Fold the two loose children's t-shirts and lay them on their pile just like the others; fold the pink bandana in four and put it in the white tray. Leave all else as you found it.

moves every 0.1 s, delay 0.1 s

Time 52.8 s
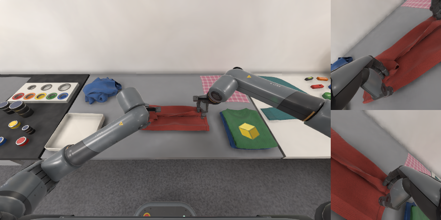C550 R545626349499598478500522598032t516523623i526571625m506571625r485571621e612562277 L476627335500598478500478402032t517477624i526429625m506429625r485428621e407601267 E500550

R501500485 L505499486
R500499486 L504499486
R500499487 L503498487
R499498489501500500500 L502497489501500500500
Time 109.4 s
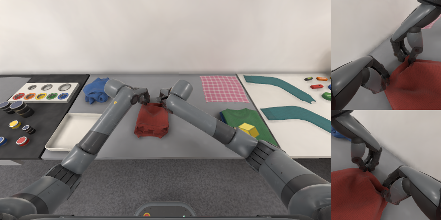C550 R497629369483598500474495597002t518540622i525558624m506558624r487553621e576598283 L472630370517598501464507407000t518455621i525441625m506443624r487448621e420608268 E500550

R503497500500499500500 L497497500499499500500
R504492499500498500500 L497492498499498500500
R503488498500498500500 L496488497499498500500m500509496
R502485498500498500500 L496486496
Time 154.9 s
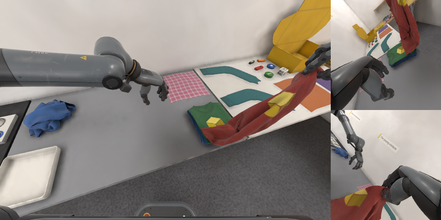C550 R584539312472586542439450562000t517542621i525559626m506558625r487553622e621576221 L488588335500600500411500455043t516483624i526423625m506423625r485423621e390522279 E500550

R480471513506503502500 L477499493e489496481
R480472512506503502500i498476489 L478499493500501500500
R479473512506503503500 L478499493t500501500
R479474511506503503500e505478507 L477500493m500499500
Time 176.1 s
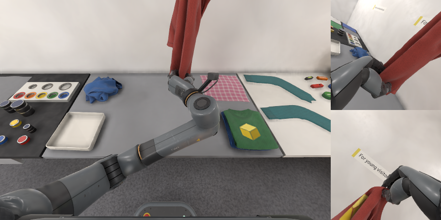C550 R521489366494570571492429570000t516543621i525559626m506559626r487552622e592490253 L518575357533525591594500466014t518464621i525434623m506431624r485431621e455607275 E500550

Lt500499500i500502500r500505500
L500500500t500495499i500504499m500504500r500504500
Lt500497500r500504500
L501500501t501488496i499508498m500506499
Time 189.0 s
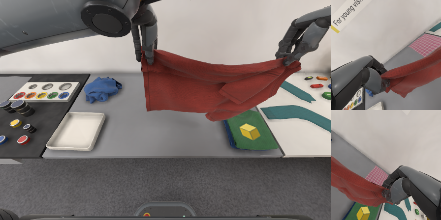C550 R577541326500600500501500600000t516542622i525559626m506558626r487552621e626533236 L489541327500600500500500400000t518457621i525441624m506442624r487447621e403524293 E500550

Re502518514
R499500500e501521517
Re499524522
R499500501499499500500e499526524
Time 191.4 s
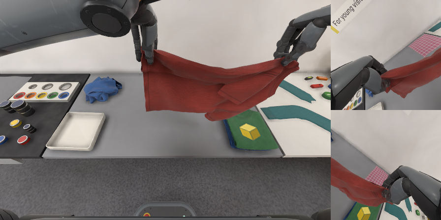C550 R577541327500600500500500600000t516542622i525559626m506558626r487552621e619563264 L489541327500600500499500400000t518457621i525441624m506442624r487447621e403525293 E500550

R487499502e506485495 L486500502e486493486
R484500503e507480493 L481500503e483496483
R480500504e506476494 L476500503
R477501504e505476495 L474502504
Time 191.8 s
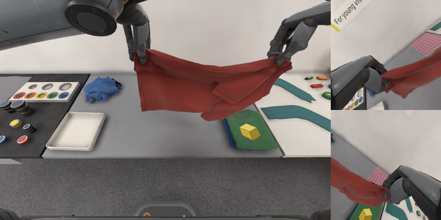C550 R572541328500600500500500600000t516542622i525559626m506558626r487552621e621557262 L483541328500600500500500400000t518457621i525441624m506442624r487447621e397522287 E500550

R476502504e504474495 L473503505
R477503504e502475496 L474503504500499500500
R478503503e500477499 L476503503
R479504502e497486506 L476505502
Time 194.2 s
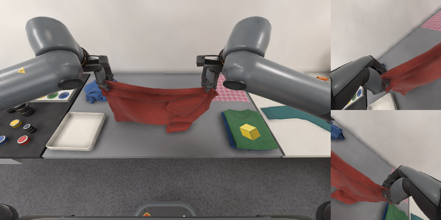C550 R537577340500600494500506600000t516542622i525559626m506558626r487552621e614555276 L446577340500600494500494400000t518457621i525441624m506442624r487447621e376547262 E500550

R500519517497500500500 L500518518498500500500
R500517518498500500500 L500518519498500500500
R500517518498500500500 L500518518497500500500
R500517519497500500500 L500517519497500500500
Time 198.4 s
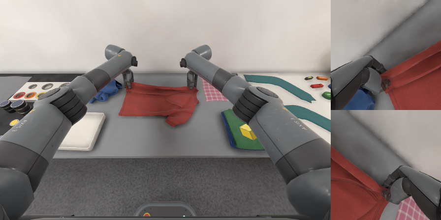C550 R537626400500594466500534594000t516542622i524558626m506558626r487551621e561564306 L446626400500594466500466406000t518457621i525442624m506442624r487447621e430564305 E500550

R501504504t501494502i500500499m500500499r499507500 L500505503t500499500i500504499m500501499r500495500
R500502504501500500500t501490502i500504499m500504499r499508499 L500502503502500500500t499510502i500497500m500496500r499492500
R500500503502500500500i500502500m500501499r500504500 L500500503503500500500t499510502m500497500
R500499503503500500500t500490501i501507500m500506500r499507500 L499499503503500500500t499515502i501492500m500493500r499491500
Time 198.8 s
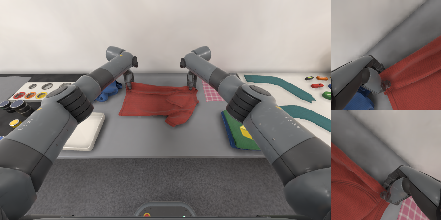C550 R537627401500594467500533594008t517535624i525560624m506560625r486559621e556563306 L446628401500594467500467406005t517462622i525441624m506440624r486441621e434564306 E500550

R500499503503500500500t500497500i500502500m500502500r500503500 L500499503503500500500t500507501i500496501m500497500r500497500
R500499503503500500500t500494500i501506500m500507500r499507500 L501499503503500500500t500508500i501493500m500493500r499493500
R500499503503500500500t500500499i500501500m500502500r500502500 L500499504503500500500t500502500i500498500m500498500r500497500
R500498503503500500500t500494500i501506500m500506500r499507500 L500498504503500500500t500506500i501494500m500493500r499493500
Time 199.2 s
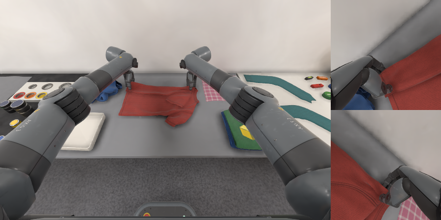C550 R537627403500596471500529596020t517528624i525565625m506565625r486565621e558564306 L446628403500596471500471404022t517473623i525434624m506434624r486434621e432565305 E500550

R500498503503500500500t500499500i500502500m500501500r500502500 L500498504503500500500t500502500i500498500m500498500r500497500
R500497503504500500500t500493500i501507500m500507500r499507500 L500497504504500500500t500507500i501493500m500493500r499493500
R501496503505500500500t500498500i500502500m500502500r500501500 L500495505505500500500t500502500i500498500m500498500r500498500
R500490503506500500500t500493500i501506500m500507500r499506500 L500489506506500500500t500507500i501494500m500494500r499494500
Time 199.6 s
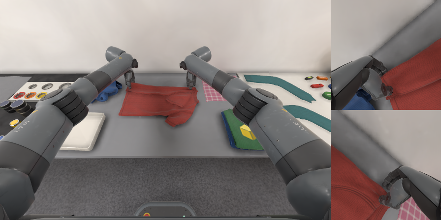C550 R537626405500597476500524597029t517524624i526570625m506570625r485570621e561565306 L447627405500597476500476403033t517478624i526428624m506428624r485428621e430565305 E500550

R499484503506500500500t500498500i500501500m500501500r500501500e518497498 L500483507506500500500t500502500i500498500m500498500r500498500e488494498
R500482501506500500500t500493500i501506500m500506500r499506500 L500481504507500499500t500506500i501495500m500495500r500495500
R500481500507500500500t500498500i500501500m500501500r500501500 L500480501507500499500t500502500i500498500m500498500r500498500
R499482496507500500500t500494500i501506500m500506500r499506500 L499481497506500500500t500504500i500496500m500496500r500496500
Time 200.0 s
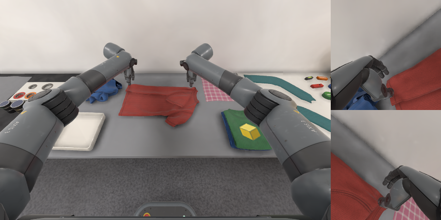C550 R537619406500599486500514599039t517519624i526574625m506575625r485575621e569565304 L447620408500599486499486401042t517482624i526424625m506424624r485424621e424564303 E500550

R498482493506500500500t500499500i500501500m500501500r500502500 L499481493506500500500t500502500i500498500m500498500r500498500
R499483489506500501500t500496500i500504500m500504500r500504500 L500480488506500500500t500503500i500497500m500498500r500498500
R498482487506500501500t500498500i500502500m500501500r500501500 L500481485506500500500m500498500r500498500
R497485487504500500500t500497500i500503500m500503500r500502500 L500484485505500500500
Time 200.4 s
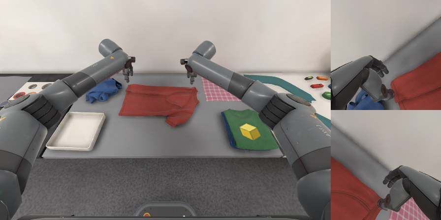C550 R537611403500600496500504600046t517515624i526578625m506578625r485578621e579566301 L446612405500600495500495400048t517485624i526421625m506421625r485421621e413565299 E500550

R497489490503500500500 L500488488503500500500m500499500
R499495495t500499500 L499494494
R500499498r500501500
hold
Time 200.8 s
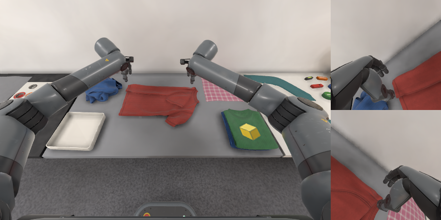C550 R536607399500600500500500600050t517514624i527580625m506580625r484580621e585567299 L446607401500600500500500400049t516486624i527420625m506420625r484420621e406565295 E500550

L501500500
hold
hold
R498500494 L500500495
R496500487 L500500490501500500500t500501500i500499500
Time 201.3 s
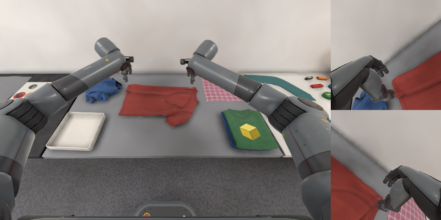C550 R536608399500600500500500600050t517513624i527580625m506580625r484580621e585567299 L446607401500600499500499400049t516486624i527420625m506420625r484420621e406565295 E500550

R493500479 L499500483
R490499472t500499500i500501500m500501500r500501500 L498500477m500499500r500499500
R488499464e517503488 L498501472
R486500459i500501500r500501500e518503487 L499502468t500501500i500499500r500499500
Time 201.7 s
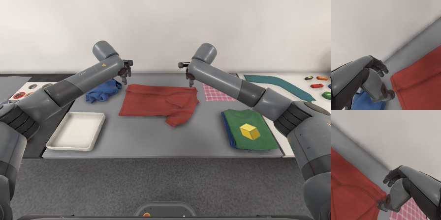C550 R533608391500600500500500600051t517513624i527580625m506580625r484580621e589569295 L446608394500600500500500400050t516487624i527420625m506420625r484420621e400566290 E500550

R486500456t500499500i500501500r500501500 L499503466m500499500
R486500456t500499500i500501500m500501500r500501500 L498504466t500502500i500499500m500499500r500499500e479498479
R485499457500500500500r500501500 L498504467
R485501456t500499500i500501500r500501500 L499506468500500500500i500499500m500499500r500499500
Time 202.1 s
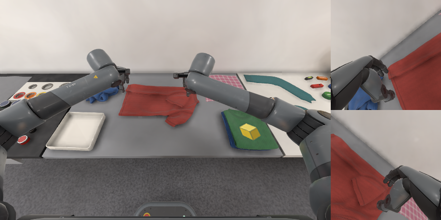C550 R527607372500600500500500600052t516512624i527581625m506581625r484581621e596571290 L445609379500600501500501400052t516488624i527419624m506419625r484419621e391566281 E500550

R486503457 L499507469
R485505457i500501500m500501500r500501500e505506492 L499510468r500499500
R485508458e503507493 L499513469
R485511459e501510493 L499515470
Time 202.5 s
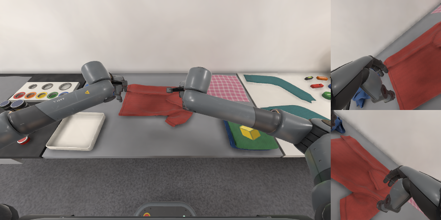C550 R520609353500600501500499600054t516512624i527582625m506582625r484582621e600574285 L445612365500600501500501400054t516489624i527418624m506418624r484418621e384566272 E500550

R487512464e499511494 L499514473
R490511470t500499500e499510495 L499513478i500499500m500499500
R492509478e499508497 L500511484
R494506485 L500507490
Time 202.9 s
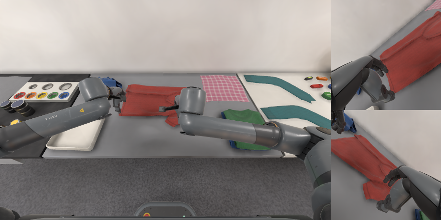C550 R515614337500600500500500600055t516511624i527582625m506583625r484583621e600579282 L445618354500600501500501400054t516489624i527418624m506418624r484417621e380566264 E500550

R497503492 L500504495
hold
hold
hold
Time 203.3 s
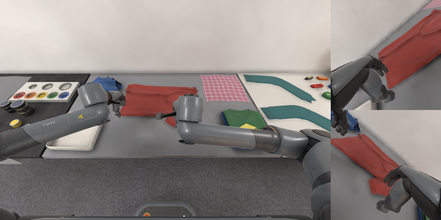C550 R513615333500600500500500600055t516511624i527582625m506583625r484583621e599580282 L445620351500600501500501400055t516489624i527417624m506417624r484417621e379566262 E500550

R503504502 L500502500
R507509505t501501500m500499500r500499500 L500505499t501499500r500501500
R511515507i500499500 L501509497i500501500m500501500
R513517509i500499500 L501510497i500502500m500502500
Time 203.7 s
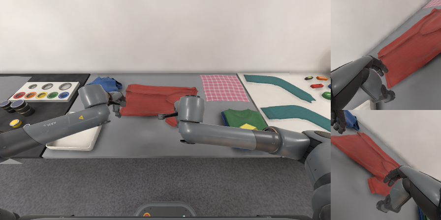C550 R515618335500600500500500600055t517511624i527582625m506582625r484582621e600580281 L445622350500600501500501400055t517489624i527417624m506417624r484418621e379567262 E500550

R512515508t500505500i500497500m500499500r500499500 L501509498t500496500i500503500m500501500r500501500
R509512505t500501500i500499500 L501507498499500500500t500499500i500501500m500501500
R504506502 L500504499
hold
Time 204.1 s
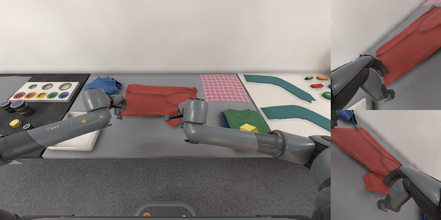C550 R519624337500600500500500600051t517514624i527580625m506581625r484581621e603580277 L445625349500600500500500400051t517486624i527419624m506418625r484419621e379569261 E500550

hold
R500500500500501501500
hold
R500500500500500500500
R500500500
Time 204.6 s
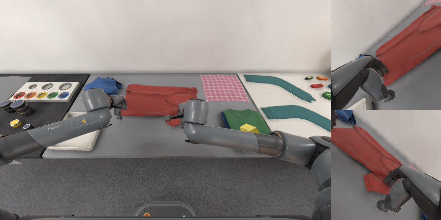C550 R519624338499600500501500600052t517513624i527581625m506581625r484581621e603581277 L445625349500600500500500400051t517487624i527419624m506418625r484419621e380569261 E500550

R500504500 L500504500
R500509500 L500509500
R500511500 L500511500
R500510500 L500511500
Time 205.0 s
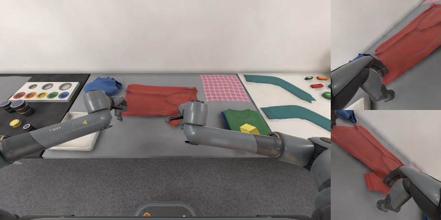C550 R520626338500600500500500600052t517513624i527581625m506581625r484581621e603581277 L445628349500600500500500400051t517487624i527419624m506418625r484419621e380570261 E500550

R500510500 L500511500
R500510500 L500510500
R500507499 L500508499
R500507499t500502500i500498500m500497500r500497500 L500508499t500498500i500502500m500502500r500503500
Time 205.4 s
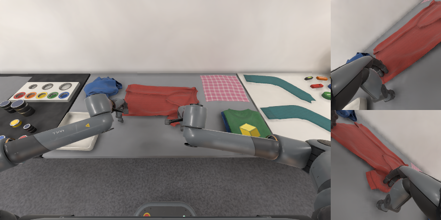C550 R519630338500600501500499600051t517513624i527580625m506581624r484581621e603583276 L445631350500600501500501400051t517487624i527419624m506419624r484419621e381572261 E500550

R500506501t500504500i500497500m500498500r501493500 L500507501t500496500m500501500r501506500
R500505501t501513499i499493500m500496500 Lt501488499i499507500m500503500
R500505501t500503500i500496500m500496500r500497500 L500506502t502476496i499513499m500506500r500504500
Rt500506499i500496500m500497500r500497500 L500505502t502472494i499515498m500508499r500503500
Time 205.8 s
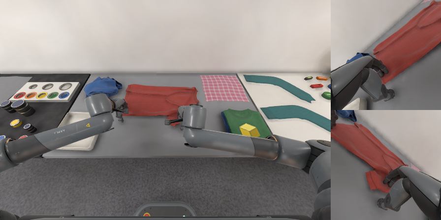C550 R519630339500600502500498600042t517520623i526577625m506579624r485575621e603583276 L445631351500600501500501400043t517482623i526422624m506421624r485424621e381572261 E500550

R501504500t501515497i499489498m500494499r500496500 L500505502t502473491i499518496m500511498r500505500
R500504500t499503500i500496500m500496500r500495500 L499505501t501482494i499515497m500511499r501508500
R500504501t499500501i500496501m500496501 L499504501t498517505i500496502m500500502r500504500
R500504501t499498502i500498501m500497501r500495500 L499503501t498514506i500495502m500497502r500505500
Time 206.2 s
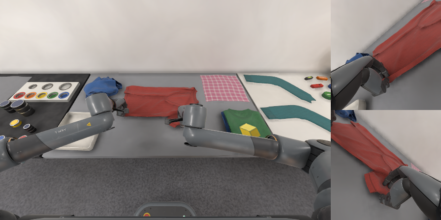C550 R519630339500600501500499600026t518529622i526571624m506573623r485572621e603583276 L445632351500600501500501400001t519454616i525439621m506433622r485429621e381573262 E500550

R500504501i500497501m500496501 L499504502t500500502i500502501m500500501r500505500
Rt500504500i500495500m500496500r500495500 L499505503t502479493i499510498m500504499
R500505502t500504500m500495500r500496500 L500505503t503472488i499514496m500507498
R500501501500500500500i500496500m500495500 L500501500500500500500t499512504i500495502m500500502
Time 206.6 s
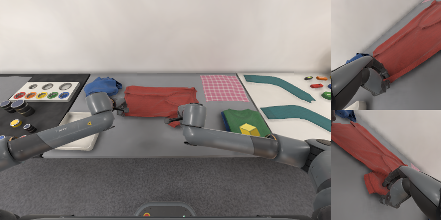C550 R519629340499600501500499600024t517528624i525567625m506569624r486566621e602583277 L445632352500600501500501400001t518456619i525442622m506436622r486436621e381573262 E500550

Rm500496500 Lt500506503i500498501m500497502r500503500
Rt501512496i499493498m500498499r500496500 Lt501493498i500506499m500501501r500504500
Rt503524491i499486496m500494498r500496500 Lt503474488i499514495m500506498
Rt504532486i499482493m500492497r500496500 Lt504474487i499515495m500507498r500502500
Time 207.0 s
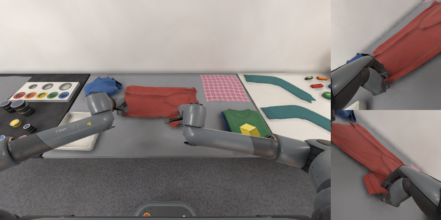C550 R519629340499600502500498600011t517535622i525561624m506564624r486562621e602583276 L445631352500600501500501400001t517457620i525442623m506437623r486439621e381573262 E500550

Rt499490503i500506502m500500502r500503500 Lt503481491i499512495r500502500
Rt499483504i501508502m500503502 Lt502489495i499509497m500501500r500502500
Rt499480505i501508502m500504502 Lt502494498i499506499m500500501r500502500
Rt499491502i501507501 Lt501498500i500504499m500499501r500502500
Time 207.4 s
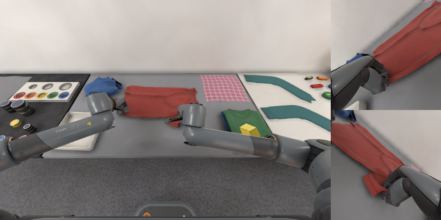C550 R519629340499600501500499600013t517533623i525562624m506562624r486563621e602583276 L445631352500600501500501400000t517455620i525442623m506440623r486441621e381573262 E500550

Rt500499500 Lt501501501i500502500m500498501
Rt500503499i500503501m500502501 Lt501502501r500502500
Lt501503501i500501500
Ri500501501 Lt501503502i500500501
Rt500501500m500501501 Lt500503502i500499501
Ri500501500 Lt500503501
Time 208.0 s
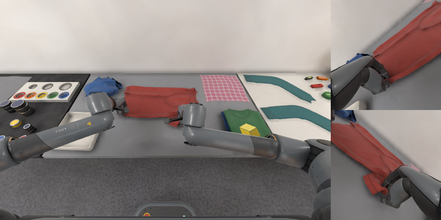C550 R519629340499600501500499600020t517529623i525566625m506565625r486564621e602583276 L445631352500600501500501400002t517460622i524443624m506439623r487444621e381573262 E500550

Ri500501500 Lt500501500i500499500r500501500
Rt500503501i499494500m500496500r500496500 Lt500496498i500502499m500501500
Rt500504500m500494499r500494500 Lt502484494i499508497m500504499
Rt500505500i499493499m500494499 Lt503474488i499514494m500508498
Rt500506500i499492499m500494500r501494500 L500503500t505471485i499517493m500508497
Rm500495500r501494500 Lt505472485
